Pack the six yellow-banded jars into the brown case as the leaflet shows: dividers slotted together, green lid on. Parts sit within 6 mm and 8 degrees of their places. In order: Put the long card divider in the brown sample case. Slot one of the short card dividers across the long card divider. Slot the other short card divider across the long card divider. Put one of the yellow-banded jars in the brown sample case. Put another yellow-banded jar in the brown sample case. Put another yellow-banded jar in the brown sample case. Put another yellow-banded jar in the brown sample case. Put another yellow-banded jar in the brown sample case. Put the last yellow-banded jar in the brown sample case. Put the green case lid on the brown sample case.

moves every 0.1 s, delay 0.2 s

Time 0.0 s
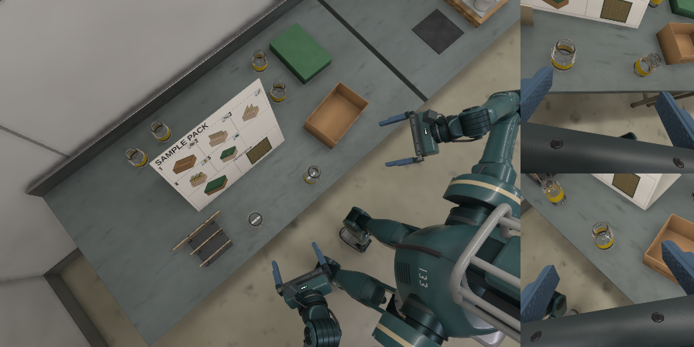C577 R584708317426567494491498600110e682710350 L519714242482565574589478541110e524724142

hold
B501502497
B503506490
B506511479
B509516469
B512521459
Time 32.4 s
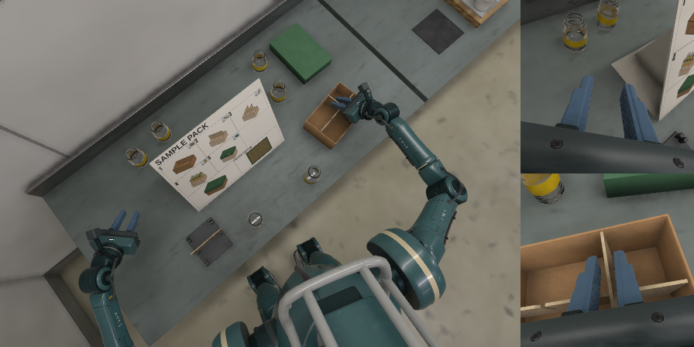C577 R564762378441563550565500576016e632721285 L399731270507559580600500492030e418719157

hold
R500486500500500500524
R499472499
R492462492500497500500
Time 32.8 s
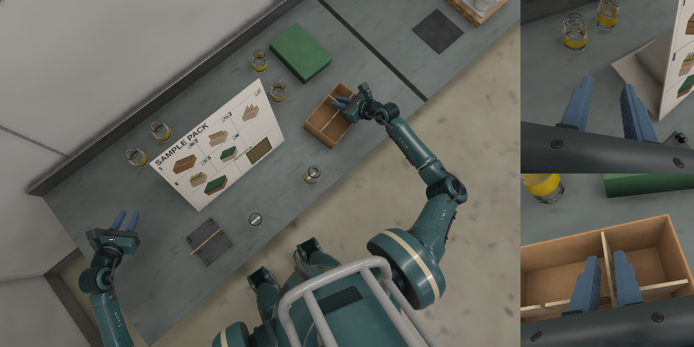C577 R564760378441563550565501576017e632720285 L399731270507559580600500492030e418719157

R482463482500494500500
R472475471500490500500e506493498
R464490461500487500500
R460499457500486500500
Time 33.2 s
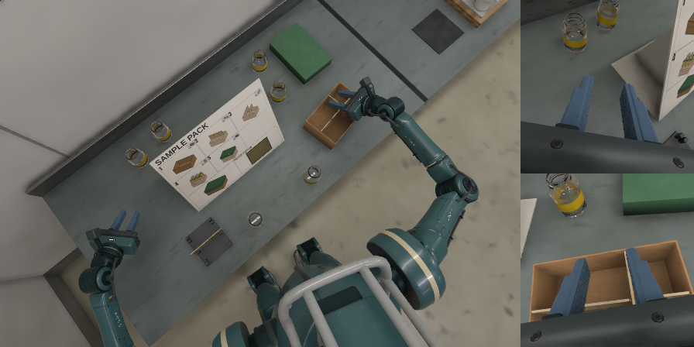C577 R557746371437563545558500581040e636714285 L399731270507559580600500492030e418719157

R460499458500486501500
R460500457499486501500
R460499457500486501500
R461499457500486500500
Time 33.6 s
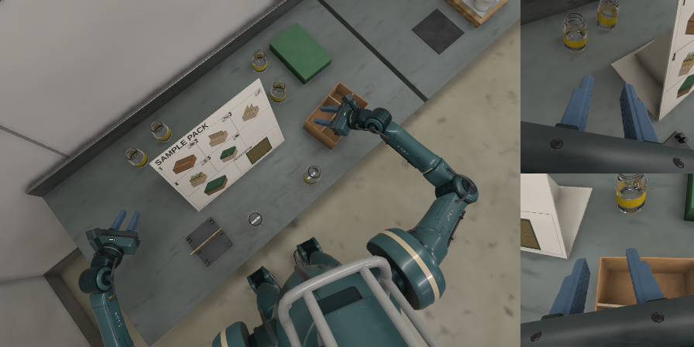C577 R540745352429563531540500591040e635716285 L399731270507559580600500492030e418719157

R461499457500486500500
R461500457499486500500
R461500457499486500500
R461499457500486501500
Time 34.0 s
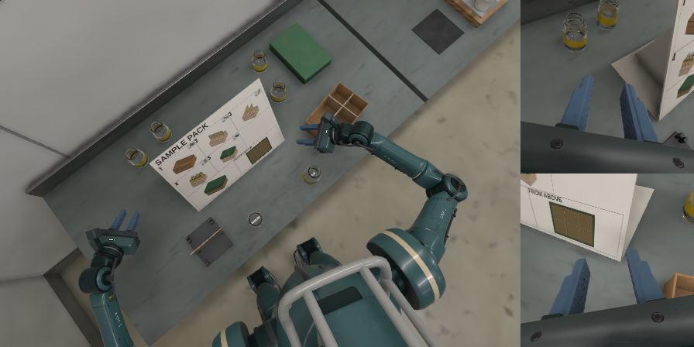C577 R524745334424563516521500598040e629722287 L399731270507559580600500492030e418719157

R461499457500485501500
R462500457500486500500
R462499457500486500500
R462499457500486500500
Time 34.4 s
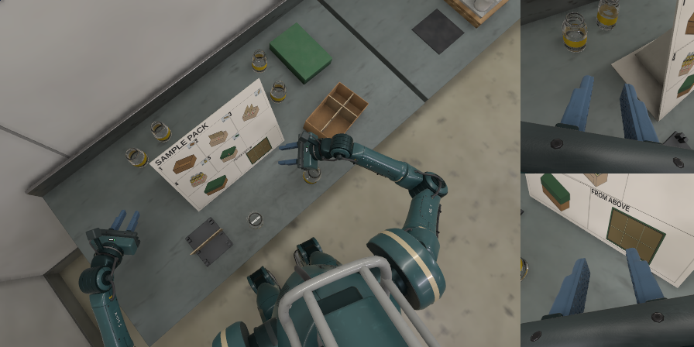C577 R507745315422563500500500600040e619729290 L399731270507559580600500492030e418719157

R462499457499486500500
R462500457499486500500
R463500457500486501500
R463500457500486501500
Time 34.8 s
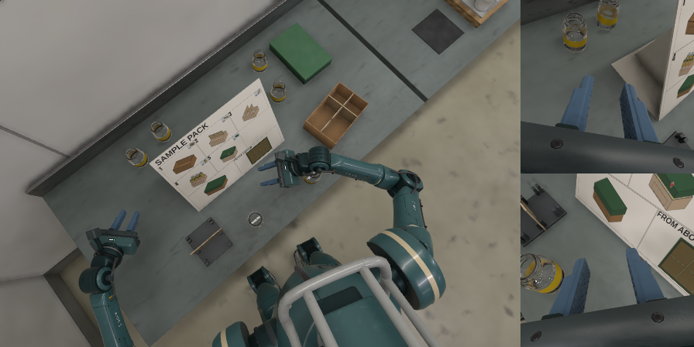C577 R491745297424563484479500598040e603735293 L399731270507559580600500492030e418719157

R463500457500486500500
R463499457500486500500
R463499457500487500500
R464500458500487500500
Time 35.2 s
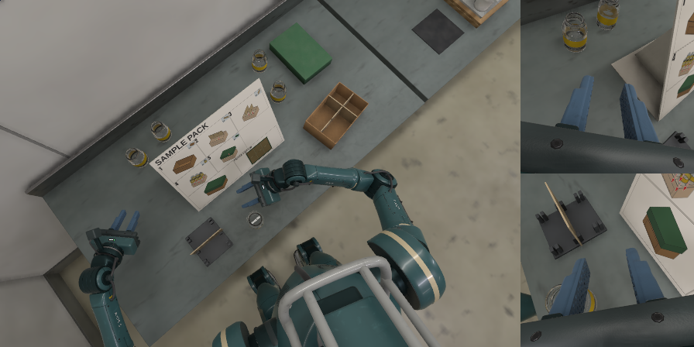C577 R475745278429563468459500591040e585738293 L399731270507559580600500492030e418719157

R464500458500486500500
R466500460500487500500e455499489
R469500463500488500500
R477500473500491501500
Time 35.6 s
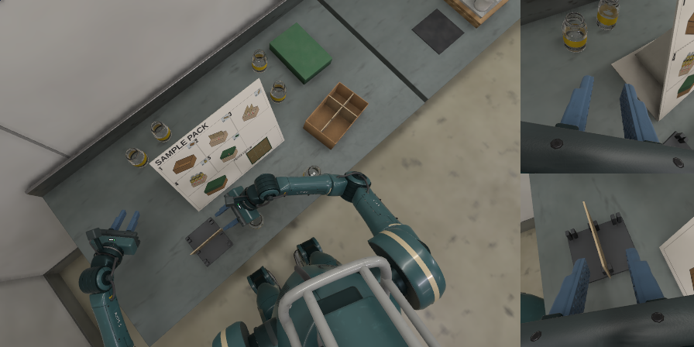C577 R460745260437563455442500581040e565738290 L399731270507559580600500492030e418719157

R485500482500494501500
R493499492
hold
R500500500
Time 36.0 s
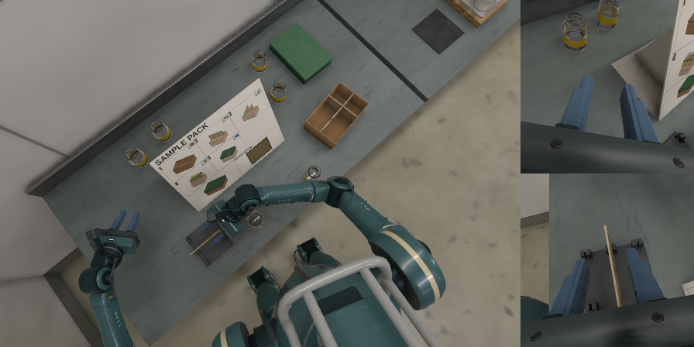C577 R453745251441563449434500575040e556737288 L399731270507559580600500492030e418719157

hold
R499502499500500500478
R493509494
R487518488499500499500
R485522486
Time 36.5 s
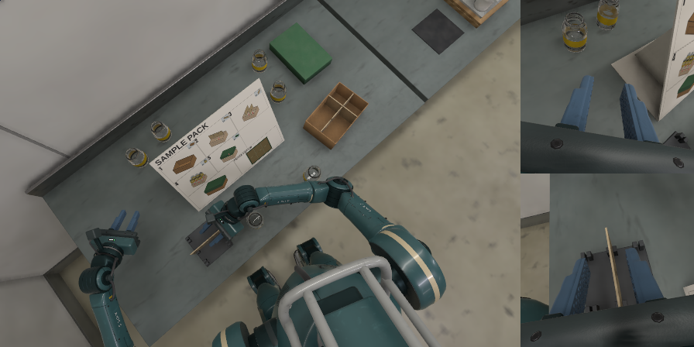C577 R452747250441563449434500575030e555737287 L399731270507559580600500492030e418719157

R486523487
R489521489
R492519491
R493517493
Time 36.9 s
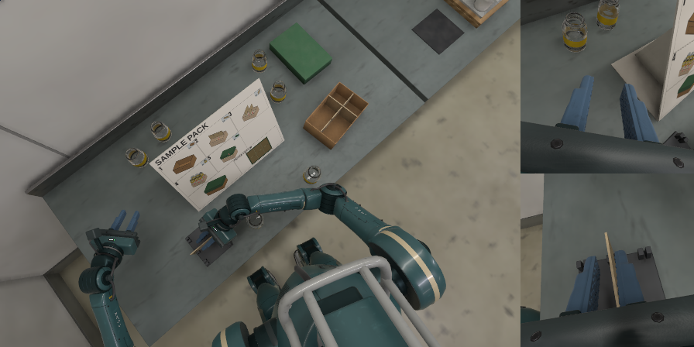C577 R446756245442563448434501575018e551739281 L399731270507559580600500492030e418719157

R494516495
R496510497
hold
hold
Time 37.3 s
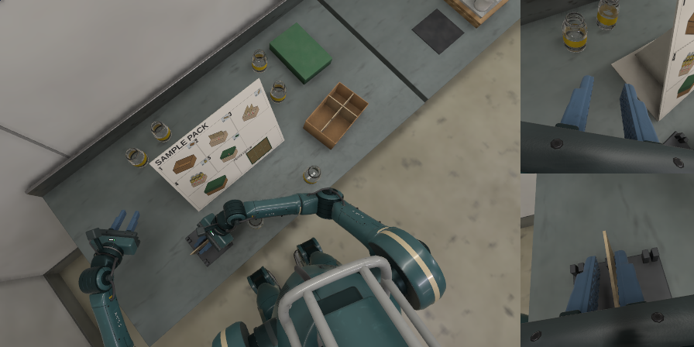C577 R443762243442563449434501576018e549741279 L399731270507559580600500492030e418719157

hold
hold
hold
R501500501
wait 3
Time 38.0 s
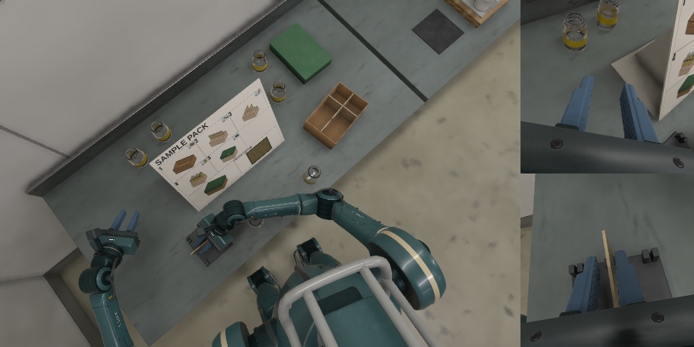C577 R443762243441563449435501576018e550741279 L399731270507559580600500492030e418719157

R500500500500499500482
hold
hold
hold
R500493499
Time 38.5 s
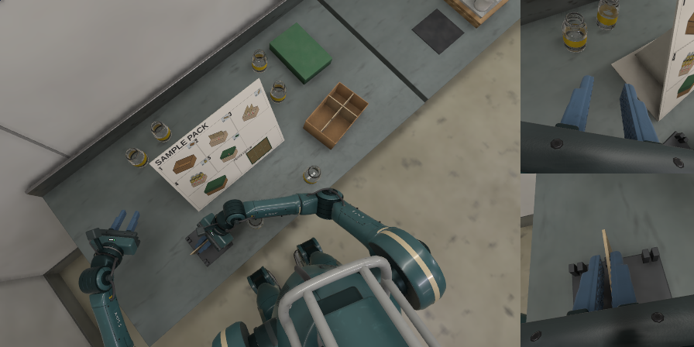C577 R443762243442563448434501575003e549740279 L399731270507559580600500492030e418719157

R500481499
R500466499
R501455500500501500500e492489508
R504452506500502500500
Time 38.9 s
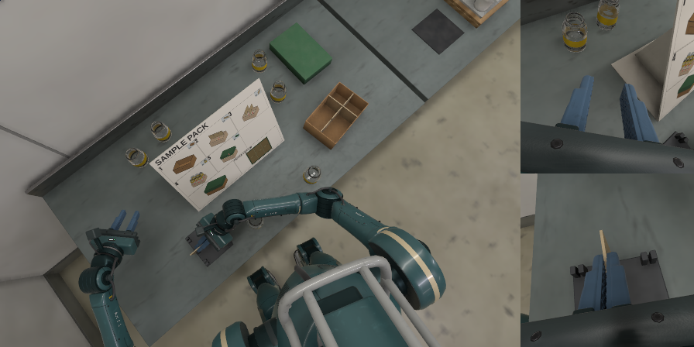C577 R443757243442563448434501575002e548738281 L399731270507559580600500492030e418719157

R511454515500504500500
R521464525499507499500
R529479534499511499500
R533491540500514499500
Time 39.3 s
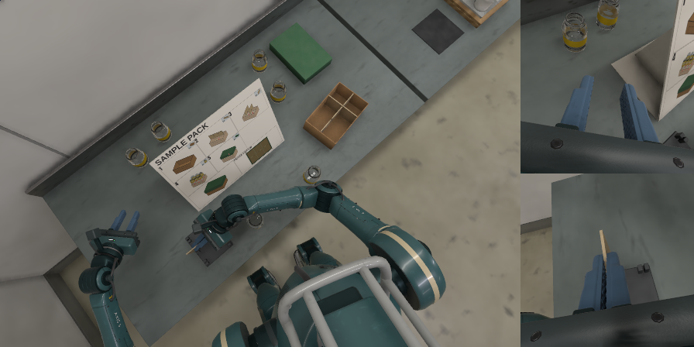C577 R447737247440563451437500578002e549733287 L399731270507559580600500492030e418719157

R535498541500514499500
R536500541500514498500e542506510
R536501542500514498500
R536501542500514498500
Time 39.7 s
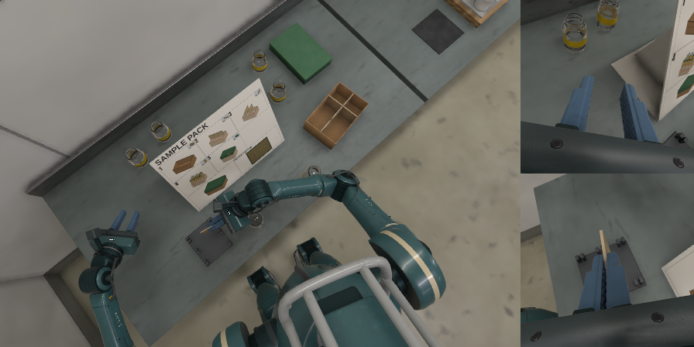C577 R461734264432564464454502589002e566735294 L399731270507559580600500492030e418719157

R536501542500514499500
R536501541500513499500
R536501542500513498500
R537501542500514498500
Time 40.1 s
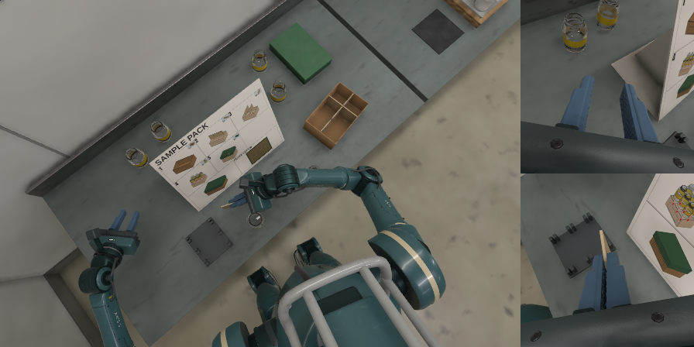C577 R477734281427565478473502596002e585735296 L399731270507559580600500492030e418719157

R537501541500514499500
R537502542500514499500
R537501542500514498500
R537501542500514498500e533491493
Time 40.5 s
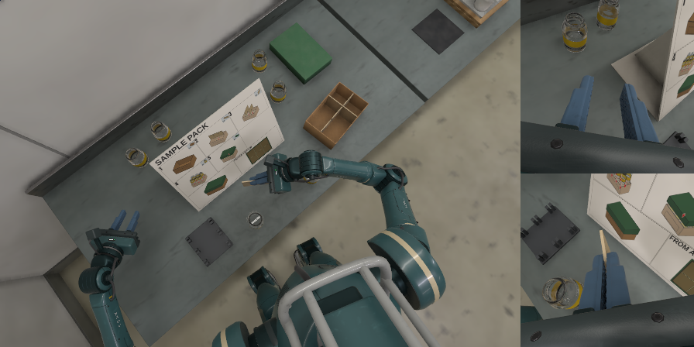C577 R492734299426567493493503600002e602731296 L399731270507559580600500492030e418719157

R538502542501514498500
R538503542501513498500
R538503542500514498500
R538504541500514499500
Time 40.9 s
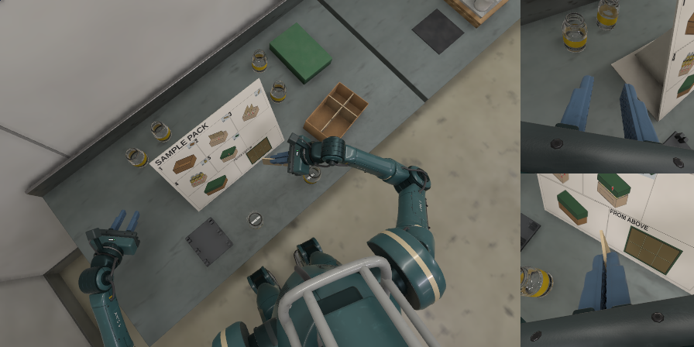C577 R508735317427568509514502599002e616726293 L399731270507559580600500492030e418719157

R538504541500514499500
R538504541500514498500
R539504542500514498500
R539505541501514498500
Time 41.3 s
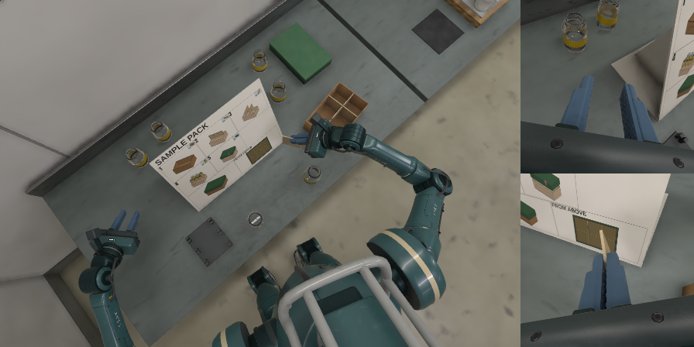C577 R524736335432570523534503594002e626721290 L399731270507559580600500492030e418719157

R539506541501514498500
R537506540500513498500
R535505537500512499500
R529504530501511499500
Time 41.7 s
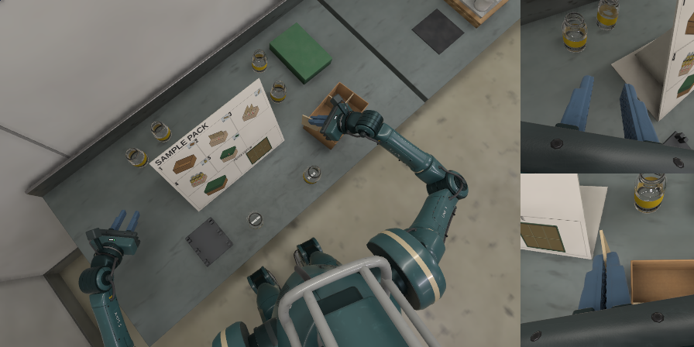C577 R541738353440571536552501585002e632716288 L399731270507559580600500492030e418719157

R521504521501508499500
R512502513500505499500
hold
R501500501
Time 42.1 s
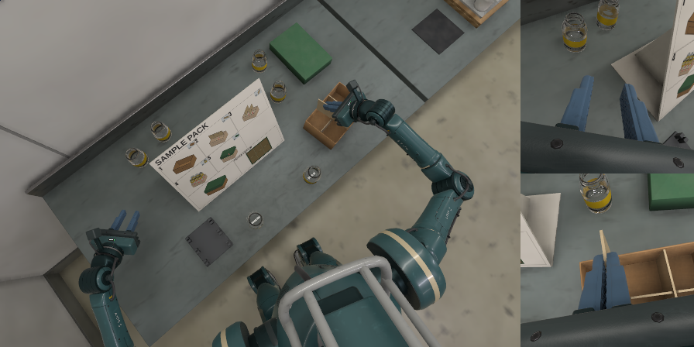C577 R551740365446571544563500577002e633715288 L399731270507559580600500492030e418719157

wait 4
R500500499
hold
hold
hold
R500506499
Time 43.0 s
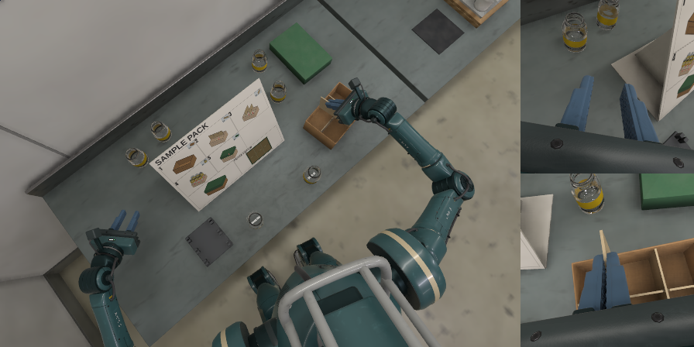C577 R552740365446572544564500577002e633715288 L399731270507559580600500492030e418719157

R501512499
R500513500
R499509501
R499506501
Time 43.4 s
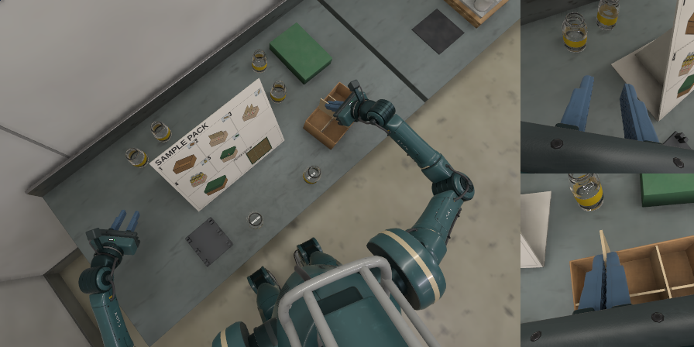C577 R552743365446572544564501577002e633716287 L399731270507559580600500492030e418719157

hold
R499501501
hold
R499500501501500500500
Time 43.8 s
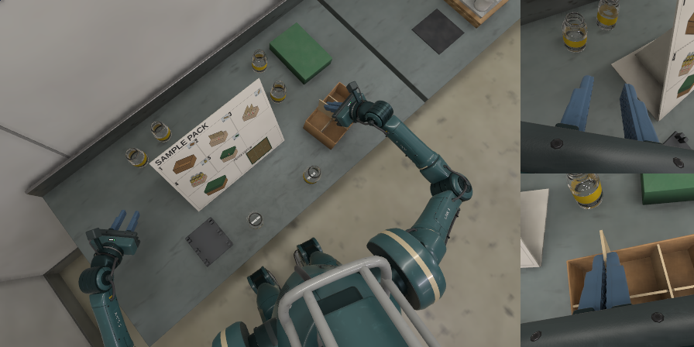C577 R552745365446572544564501577002e633717287 L399731270507559580600500492030e418719157

R500501500502500502500
R501502498503500504500
R503503497505500505500e508503489
R503504497505500505500
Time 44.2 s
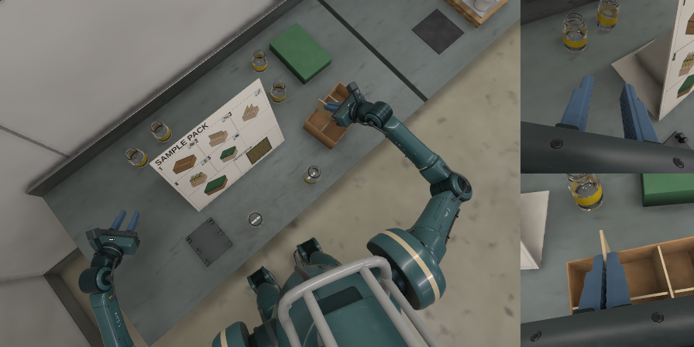C577 R552746365445569546564500577002e634717286 L399731270507559580600500492030e418719157

R502505498504500505500
R501503499
hold
hold
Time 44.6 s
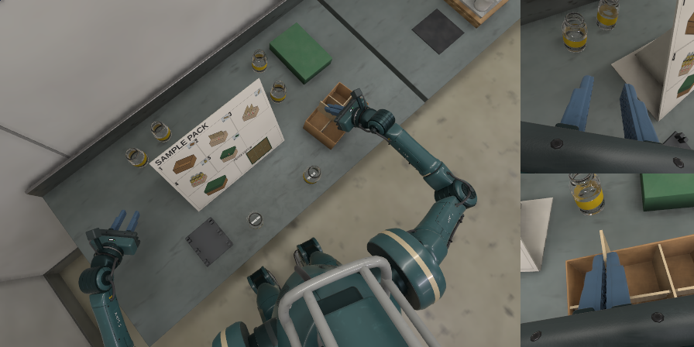C577 R553747365440563550565500576002e636718282 L399731270507559580600500492030e418719157

R501505500
R501510499
R501513499
R500512500
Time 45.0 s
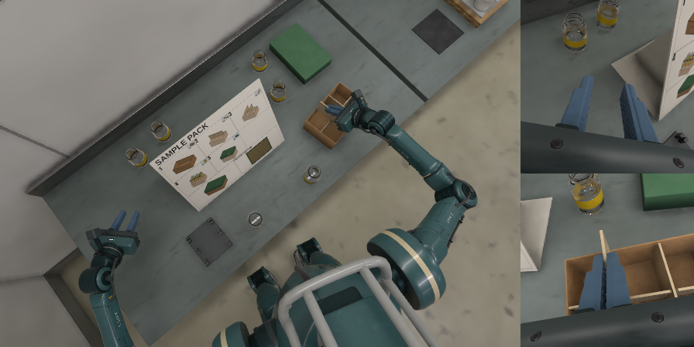C577 R553749364441563550565500576002e636718281 L399731270507559580600500492030e418719157

R500510500
R500507500500499500500
R500507500
R500508500
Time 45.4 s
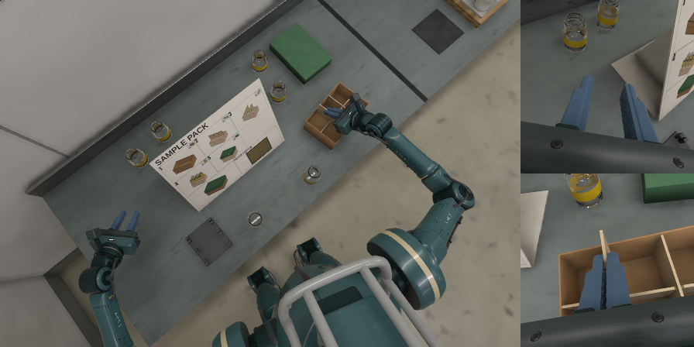C577 R553753364440563550564500577002e636720280 L399731270507559580600500492030e418719157

R500511500
R500513499
R500514499
R500513499
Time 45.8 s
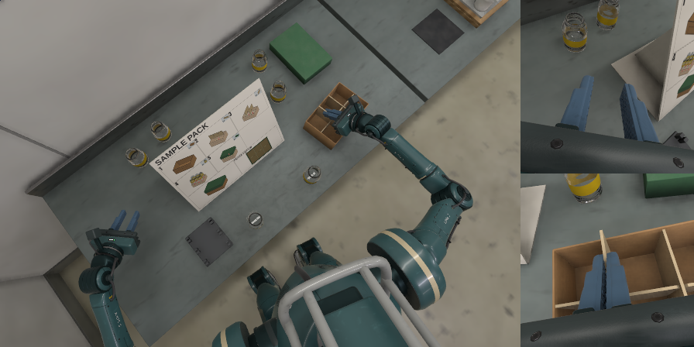C577 R553758365440563550564500577002e635722280 L399731270507559580600500492030e418719157

R500510500
R500506500
R500503500
R500501500
